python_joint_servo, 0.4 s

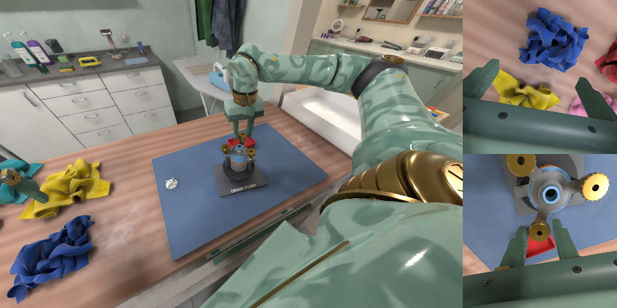R joints 111 69 -99 114 -121 112 -149, 426 -344 185, 0 0 -100, 39 92 0, 36. L joints 108 41 -95 91 135 -112 87, 525 222 206, 0 0 -100, 0 100 0, 110. Torso joints 327. Base. Head -40 46. Camera 133 -52 514, 54 -44 -72, -64 -77 0
right.servo_j([1.932, 1.212, -1.725, 1.993, -2.109, 1.952, -2.607])
right.gripper.move(0.036)
left.servo_j([1.885, 0.712, -1.656, 1.587, 2.353, -1.960, 1.513])
left.gripper.move(0.110)
torso.move(0.327)
base.move(0.000, 0.000, 0.000)
head.move(-0.691, 0.800)

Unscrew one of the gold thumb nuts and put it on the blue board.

right.servo_j([1.861, 1.215, -1.643, 1.993, -2.145, 1.988, -1.917])
right.gripper.move(0.035)
